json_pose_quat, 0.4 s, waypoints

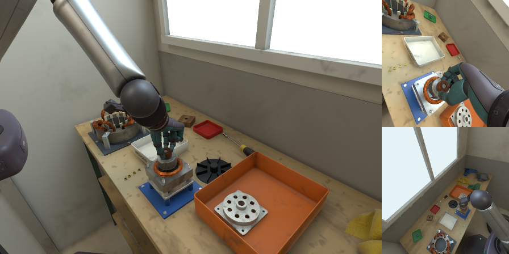R 462 -201 981, -4 -2 -100, 83 55 -5, 26, tips 15 26 124, 24 67 125, 6 67 125, -10 42 56, -22 42 51. Base. Camera 221 -652 1360, 52 69 -51, 78 -62 -5
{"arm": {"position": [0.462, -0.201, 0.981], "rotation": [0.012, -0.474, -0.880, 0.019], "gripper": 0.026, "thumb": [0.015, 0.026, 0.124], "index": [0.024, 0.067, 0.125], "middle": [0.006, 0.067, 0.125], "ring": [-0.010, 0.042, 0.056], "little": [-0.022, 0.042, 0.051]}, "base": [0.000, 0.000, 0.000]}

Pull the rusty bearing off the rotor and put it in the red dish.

{"arm": {"position": [0.461, -0.202, 0.982], "rotation": [0.001, -0.474, -0.880, 0.006], "gripper": 0.012, "thumb": [0.018, 0.055, 0.113], "index": [0.022, 0.053, 0.120], "middle": [0.005, 0.052, 0.119], "ring": [-0.011, 0.043, 0.055], "little": [-0.021, 0.042, 0.050]}}
